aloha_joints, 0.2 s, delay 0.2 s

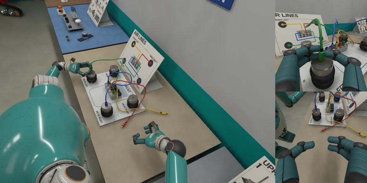R joints 78 79 -45 120 130 -56 37, 408 -77 948, -15 80 -58, 98 19 0, 30, tips 0 -24 130, 12 23 130, -12 23 130. L joints 0 27 66 101 -57 79 -165, 323 529 895, 87 -48 -1, -48 -87 -9, 6, tips 0 14 128, 12 -9 130, -12 -10 131. Torso joints 386. Base. Camera 162 -477 1668, 33 63 -70, 91 -41 6
[-0.009, 0.468, 1.150, 1.764, -0.999, 1.383, -2.883, 0.05, 0.000, 0.014, 0.128, 0.012, -0.009, 0.130, -0.012, -0.010, 0.131, 1.360, 1.371, -0.785, 2.088, 2.266, -0.977, 0.642, 0.24, 0.000, -0.024, 0.130, 0.012, 0.023, 0.130, -0.012, 0.023, 0.130, 0.386, 0.000, 0.000, 0.000]

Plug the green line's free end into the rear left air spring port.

[-0.003, 0.456, 1.140, 1.747, -1.009, 1.390, -2.903, 0.00, 0.000, -0.001, 0.118, 0.012, 0.004, 0.122, -0.012, 0.005, 0.122, 1.365, 1.368, -0.786, 2.087, 2.264, -0.978, 0.646, 0.24, 0.000, -0.024, 0.130, 0.012, 0.024, 0.131, -0.012, 0.024, 0.130, 0.386, 0.000, 0.000, 0.000]
